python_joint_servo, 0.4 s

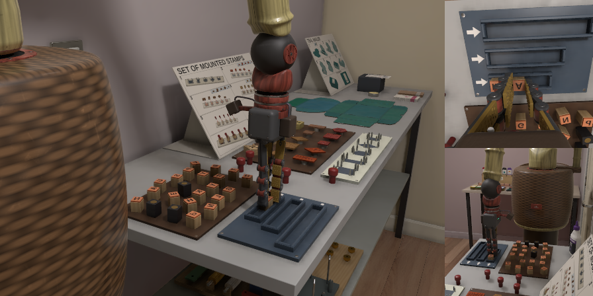R joints 15 40 38 88 1 14 72, 527 -131 36, 0 0 -100, -100 -5 0, 19. Torso joints 418. Camera -181 -488 395, 79 52 -32, 55 -84 1
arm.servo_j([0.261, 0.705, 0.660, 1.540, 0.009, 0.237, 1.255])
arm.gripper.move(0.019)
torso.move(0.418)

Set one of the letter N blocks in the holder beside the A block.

arm.servo_j([0.261, 0.706, 0.659, 1.539, 0.009, 0.238, 1.255])
arm.gripper.move(0.034)
